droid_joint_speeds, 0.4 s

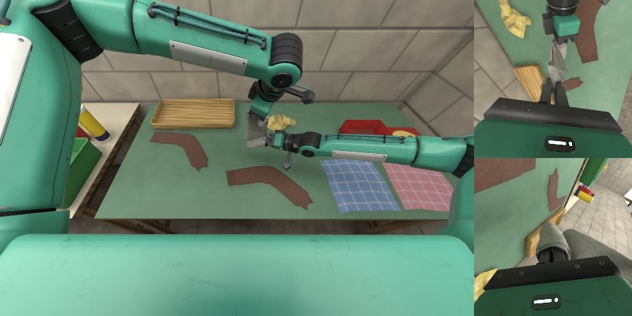R joints 77 53 -107 112 64 0 60, 575 -83 162, 40 84 -36, -43 52 74, 4. L joints 113 7 -101 103 88 -85 160, 535 -67 330, 40 10 -91, -84 45 -32, 8. Torso joints 681. Base. Head 0 54. Camera 128 -2 661, 58 0 -81, 0 -100 0

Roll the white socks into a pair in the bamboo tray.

[-0.08, 0.02, 0.10, 0.01, 0.42, -0.05, 0.41, 1.00, -0.08, 0.10, 0.02, 0.03, -0.02, 0.11, -0.01, 0.96, 0.000, 0.000, 0.000, 0.000, 0.00, 0.00]
